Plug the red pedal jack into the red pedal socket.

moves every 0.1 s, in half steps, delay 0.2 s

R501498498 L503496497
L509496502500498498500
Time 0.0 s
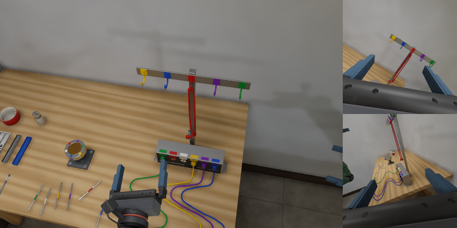C556 R615739359410512542543504590110e744816286 L471683336508507599595470495110e415791263

L515496509499494496500
L528498520499486494500
R503496497 L543498532496480491500e483438506
L550498537497478488500e477418500
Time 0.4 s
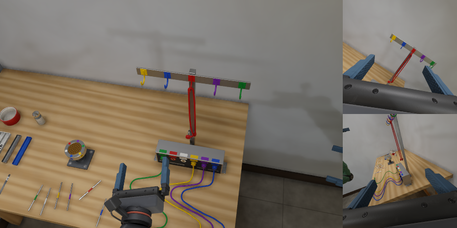C556 R615739360410513542543504590110e744816286 L473683339503508600595468500110e414787263

L549500537499478486500e484422508
R501498498 L546504534499480486500e493436522
L549508537500480484500
L561516547503478481500
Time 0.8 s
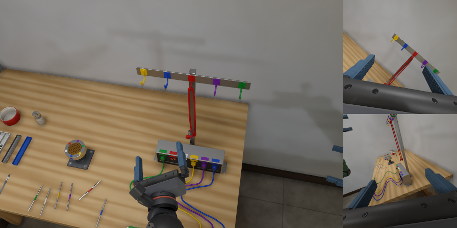C556 R615739359410513542543504590110e744816286 L483684348488511599590459516110e410770265

L574528558506478476494
L581538558509478471500
L576548555513484470482e583556603
L568560549519490468500
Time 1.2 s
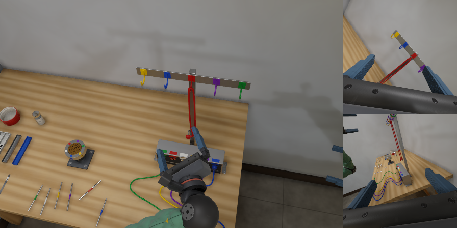C556 R615740360410513542543505590110e743816287 L497691360473511596577443528104e424771289

L559572545521498468487
R499496496 L547576540521504470500
L538584538521510470488
L527588532519516470500
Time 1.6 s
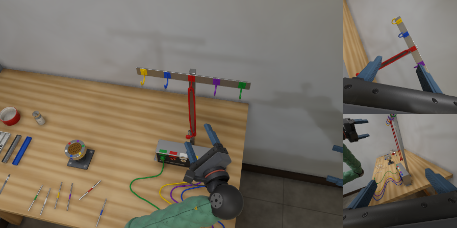C556 R615739359410513542543504590110e744816287 L510705370472503596561423520079e436788298

L517588529516520473488e505612431
L511586526515524476500
R501496498 L504584524513526476487
L495586522511526477500
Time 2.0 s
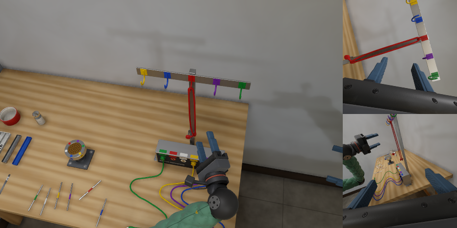C556 R615739359410513542543504590110e744816287 L514725377486496599545411502055e437810285

L489588523506528476494
L482590527502530477500
L478586526500530477500e486542404
L472586528498530476500e484528413
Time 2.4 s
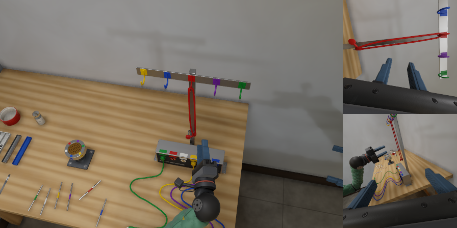C556 R615739359410513542543504590110e744816287 L512744383505492599528404490036e433823263

L468582529494530477500e473502424
L464580530490530478500
L460576531486528479500
L462568528485524481500
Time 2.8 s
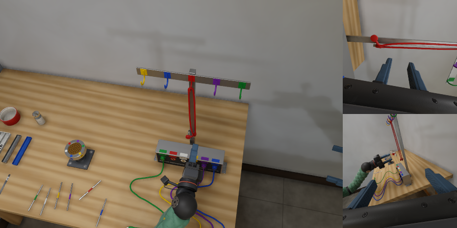C556 R615739359410513542543504590110e744816287 L505762389526493596508401490036e427824245

L465554525484520485500
L474536519487514491500
L484520510493508496500
L495508503
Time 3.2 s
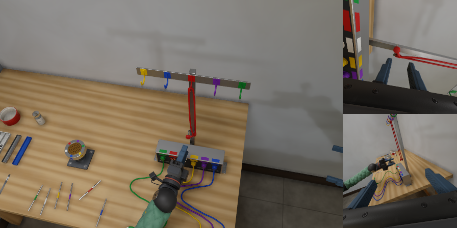C556 R615739359410513542543504590110e744816286 L497775395539499592496400500036e415808239

L500498498
hold
hold
hold
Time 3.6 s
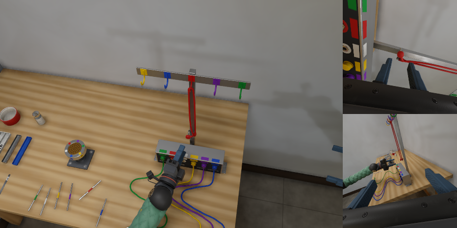C556 R615739359410513542543504590110e744816287 L496776396540500591495400502036e414805238

hold
L503494497
L505492497
hold
R501498498
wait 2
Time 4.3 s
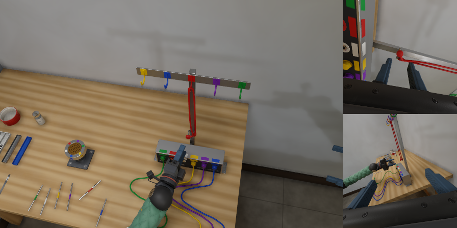C556 R615739360410513542543504590110e744816286 L497776396540500591495400502036e414805239

L505496505
L508496516
L514498532498500500500
L519498543
L518496541500500502500e524518554
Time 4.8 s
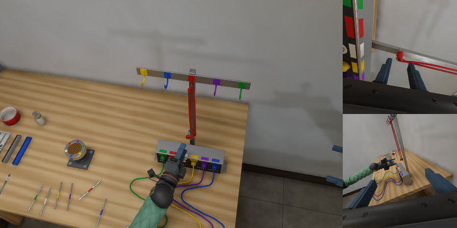C556 R615739359410513542543504590110e744816286 L498776400540500591495400502036e415806243

L515496533e522518546
L512496524e517512535
L510496516e513506528
Le508504516
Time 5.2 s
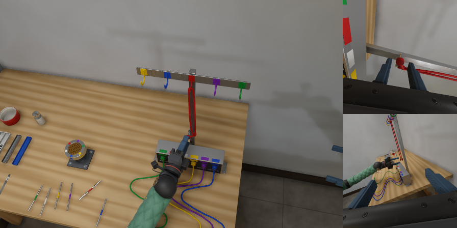C556 R615739360410513542543504590110e744816287 L501776408541500591496400502036e419809251

hold
hold
L501496498500498500464
hold
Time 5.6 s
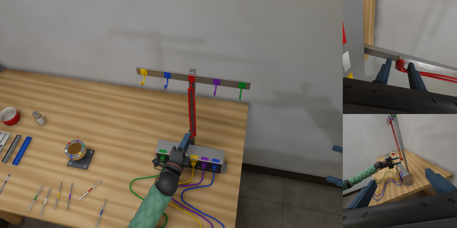C556 R615739359410513542543504590110e744816287 L502776409541500591496400502036e419809253

hold
L501496498
hold
hold
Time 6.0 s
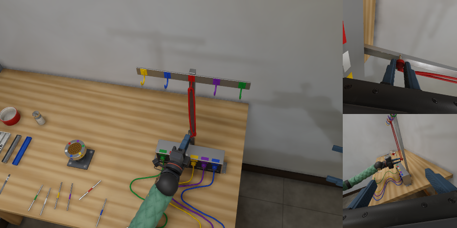C556 R615739360410513542543504590110e744816287 L502776409540501592496400502019e420810253

hold
hold
L500484494499502504500
L498468490499502511500
L492444484499502521500
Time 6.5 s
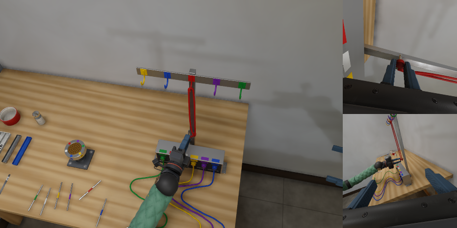C556 R615739360410513542543504590110e744816287 L502775408540501592497400503019e419808253

L488426478499504527500
L485410473498504532500
L482404469499506535500e465384499
L480398470499506537500e475404500
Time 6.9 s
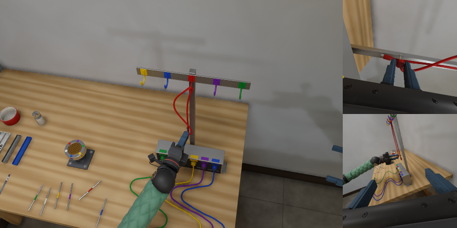C556 R615739359410513542543504590110e744816286 L499761405541509591515401503019e410786252

L480396470498506540500e485420506
L482394469498504540500
L484394467499504537500
R503498497 L484396469499506537500
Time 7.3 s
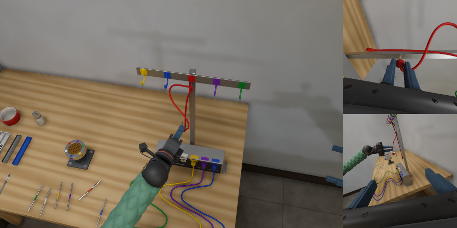C556 R615739360410513542543504590110e744816287 L494740399540523589543410504019e405766251

L484390471499506537500
L489390472499504537500
L493390473499504535500
L498390474498504533500
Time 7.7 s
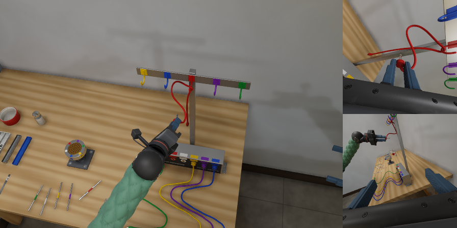C556 R615739359410513542543504590110e744816286 L491718393535534587566425503019e406760256

L500386475498504533500
L505388478500504533500
L511386479500504531500
L516386480499502529500
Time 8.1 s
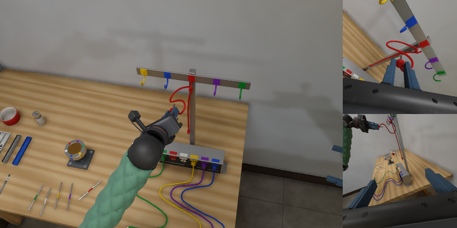C556 R615739360410513542543504590110e744816286 L490695388529543586582443501019e411754271

L518388481499502527500
L518388481499502527500
L520386481500504527500
L522386480500504527500
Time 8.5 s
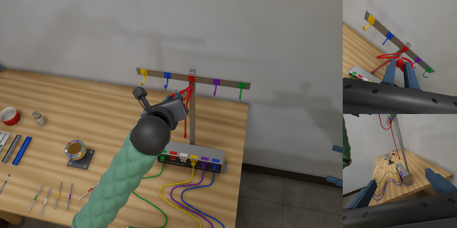C556 R615739360410513542543504590110e744816286 L493672384521550584592462500019e420741288

L522388482500502527500e549414549
L520390483500502527500e552412545
L520386481500502527500e555410540
L522388482500502527500
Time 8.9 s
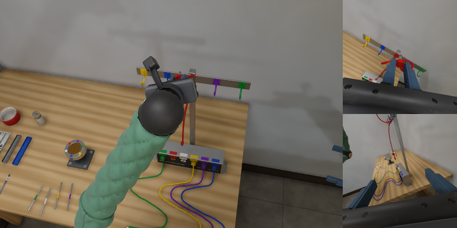C556 R615739359410513542543504590110e744816287 L498646380512554583599483497019e431722298

L522386480500504527500
L520398483500504523500e542408502
L516408484499502521500e528404479
L511432485502500516500e513426470
